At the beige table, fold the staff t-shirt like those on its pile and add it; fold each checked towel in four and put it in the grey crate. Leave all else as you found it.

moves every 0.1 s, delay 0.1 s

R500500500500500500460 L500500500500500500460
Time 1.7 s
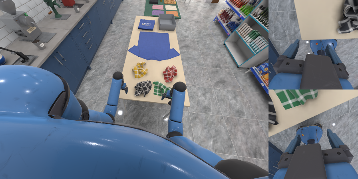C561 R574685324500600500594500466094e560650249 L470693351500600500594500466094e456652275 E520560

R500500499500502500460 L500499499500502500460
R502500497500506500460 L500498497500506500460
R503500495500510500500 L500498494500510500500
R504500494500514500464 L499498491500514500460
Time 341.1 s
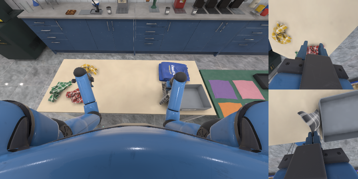C562 R576679343500599514600500502008e558651261 L402678356488597521514523404040e436648273 E500562

R529514499496500500500
R530514499497500499500
R531511499497500499500
R532507500497501500500
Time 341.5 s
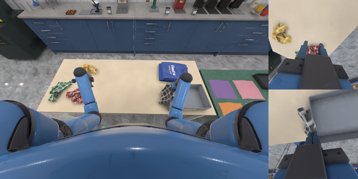C562 R590686342500600509600500502008e562650265 L402678356488597521514523404040e436648273 E500562

R532506500498501500500
R532506500499500499500
R533506499498500499500
R533505499498500500500
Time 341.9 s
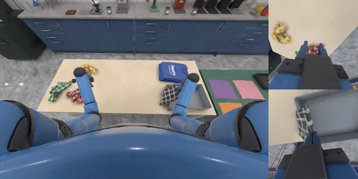C562 R604689342500600506600500502008e567648269 L402678356488597521514523404040e436648273 E500562

R532505500498500500500
R531505500498500500500
R526504500
R518503500499500499500
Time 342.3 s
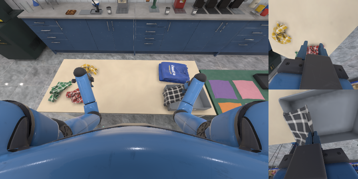C562 R618691342499600502600501502008e574645275 L402678356488597521514523404040e436648273 E500562

R509501499
hold
hold
hold
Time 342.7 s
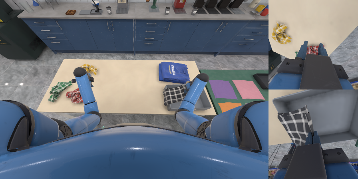C562 R622692342500600502600500502008e577644276 L402678356488597521514523404040e436648273 E500562

R500500500
hold
hold
hold
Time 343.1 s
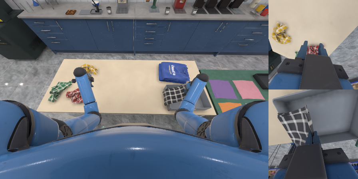C562 R622692342500600502600500502008e576644276 L402678356488597521514523404040e436648273 E500562

hold
hold
hold
hold
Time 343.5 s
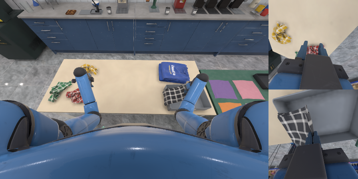C562 R622692342500600502600500502008e577644276 L402678356488597521514523404040e436648273 E500562

hold
hold
hold
R506501500
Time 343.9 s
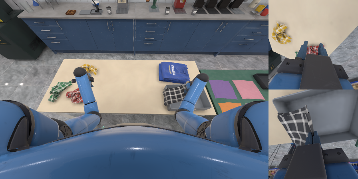C562 R622692342500600502600500502008e576644276 L402678356488597521514523404040e436648273 E500562

R512502500500500499500
R519504500
R524505500499500498500
R526505500
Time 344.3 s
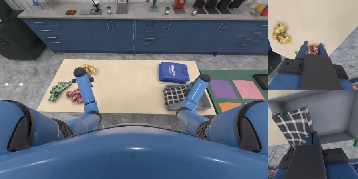C562 R628694342501600501600499502008e579643278 L402678356488597521514523404040e436648273 E500562

R527506500499500498500
R526505500499500497500
R526506499500500497500
R524509500500500497500
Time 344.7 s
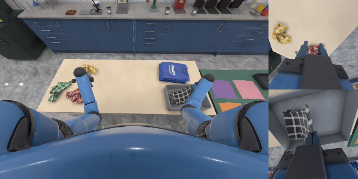C562 R640697342504600500600496502008e585639281 L402678356488597521514523404040e436648273 E500562

R523511500500500497500
R523512500500500497500
R523513500500500496500
R524513500500500496500
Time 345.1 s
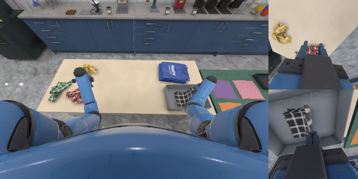C562 R651702343509600499600491502007e591635284 L402678356488597521514523404040e436648273 E500562

R522512500500500497500
R518509500501500497500
R513507500
R506503500500500499500
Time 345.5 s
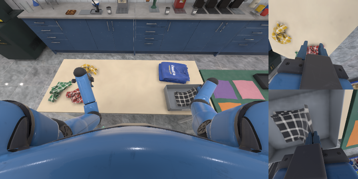C562 R660707342513599500599487502007e597630287 L402678356488597521514523404040e436648273 E500562

R501500500
hold
hold
hold
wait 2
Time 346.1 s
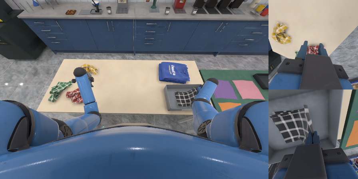C562 R661708343514599500599486502007e598629288 L402678356488597521514523404040e436648273 E500562

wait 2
R500501500 L500501500
R500506500e500507500 L500506500e500507500
R500514500e499517499 L500515499e500516500
R500522499e500522500 L500521499e500521500
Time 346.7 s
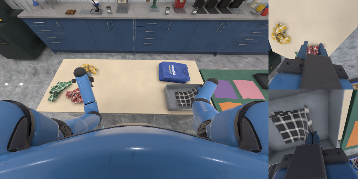C562 R661708343514599500599486502007e598627288 L402679356488597521514523404040e436647273 E500562

R501525500e501520501 L500525500e500521499
R501524500e501519501 L500525501e500521499
R500522500e500520500 L500522500e500520500
R499520500e499521500 L500519500e500520500
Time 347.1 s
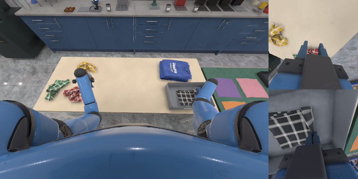C562 R661709342514599500599486502007e598627288 L402680356488597521514522404040e436647272 E500562

R499517500e499522499 L500516499e500520501
R500511500e498521498 L500511500e499517502
hold
hold
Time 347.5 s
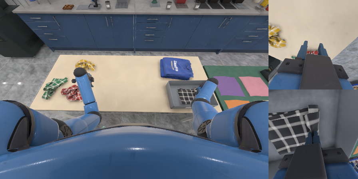C562 R661707343514599500599486502007e598628288 L402678356488597521514523404040e436647273 E500562

hold
hold
L500500499
R502501500500500499500
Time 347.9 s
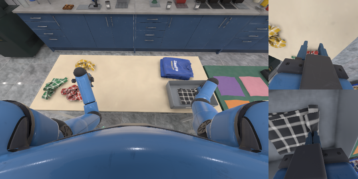C562 R661707343514599500599486502007e598629288 L402678356488597521514523404040e436648273 E500562

R508505500500500497500
R514508499500500496500
R516508499500500495500
R513506500500500496500
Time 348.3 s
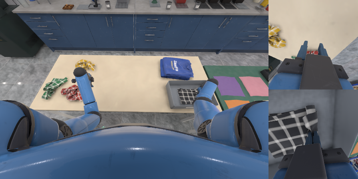C562 R665710342518598500598482502007e600626289 L402678356488597521514523404040e436648273 E500562

R506503500500500498500
R502500500
hold
hold
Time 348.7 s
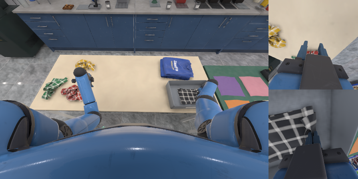C562 R668711343521598500598479502007e602624291 L402678356488597521514523404040e436648273 E500562

R502500500500500499500
R505501500500500498500
R507501500500500497500
R509500500500500496500
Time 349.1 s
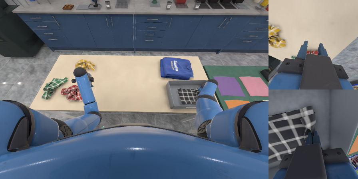C562 R669711343523597500597477502007e603623291 L402678356488597521514523404040e436648273 E500562

R510500500500500495500
R510500500500500495500
R508500500500500496500
R506500500
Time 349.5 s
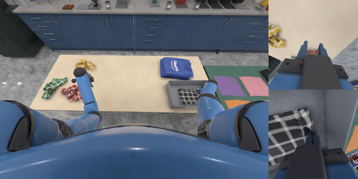C562 R673712343529596499596471502007e604621293 L402678356488597521514523404040e436648273 E500562

R503500500500500499500
hold
hold
hold
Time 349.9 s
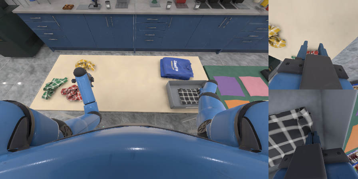C562 R674712343531595499595469502007e605619293 L402678356488597521514523404040e436648273 E500562

R501499500500500499518
hold
R502500500500500499500
R502500500500500498500
R503498499
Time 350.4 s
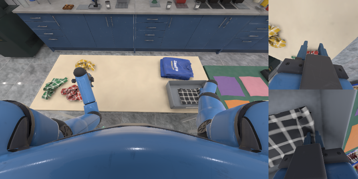C562 R675712343532595499595468502024e605619294 L402678356488597521514523404040e436648273 E500562

R504496499500500498500
R505494500
R504495500500500498500
hold
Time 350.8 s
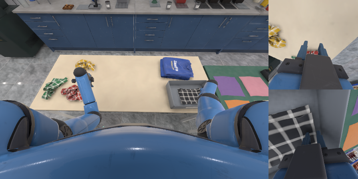C562 R676710343535594499594465502025e604621293 L402678356488597521514523404040e436648273 E500562

R501499500
hold
hold
R497492500500500501500
R494483500500500503500
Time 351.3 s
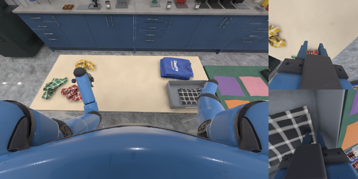C562 R677709343536593499593464502025e604621293 L402678356488597521514523404040e436648273 E500562

R491474499500500505500
R488468499500500506500
R479471499501500506500
R471477499502501505500
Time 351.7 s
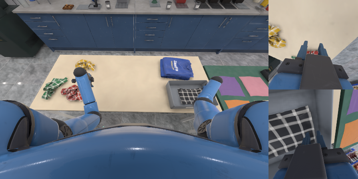C562 R674699343530595500595470502025e600628288 L402678356488597521514523404040e436648273 E500562

R466481499502501505500
R465482499502501505500
R465483498502501504500
R466484499502501504500
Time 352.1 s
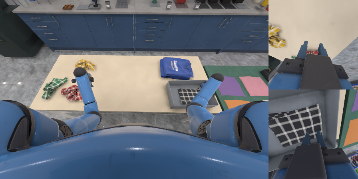C562 R660689342523597503597477500025e591636283 L402678356488597521514523404040e436648273 E500562

R472487499501501504500
R480490499501501503500
R490495500
hold
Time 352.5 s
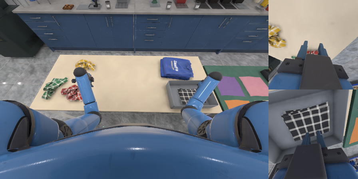C562 R648683342519598505598482498025e585640279 L402678356488597521514523404040e436648273 E500562

hold
R500500500
R499500500500500500510 L499500500500499500520
R496499499500501500500 L497500499500496499500
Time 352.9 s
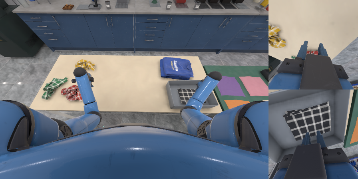C562 R647683342518598505598482498025e585640279 L402678356488597521514523404040e436648273 E500562

R492498499501502501500 L495499498501493498500
R488498498502503501500 L493499496501489498500
R484498498502504501500 L490500495501486497500
R482497498502505501500 L489500495501484497500
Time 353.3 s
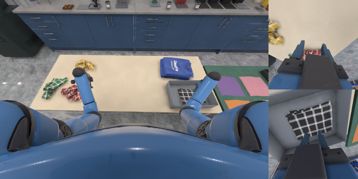C562 R643682341517598506598483495035e583641278 L400678355488597521525523406060e435648273 E500562

R482497498502505501500 L490499495501484497500
R482498498502505501500 L490499495502484497500
R483497498502505501500 L490499495502484496500
R483498497502504501500 L490500495501485496500
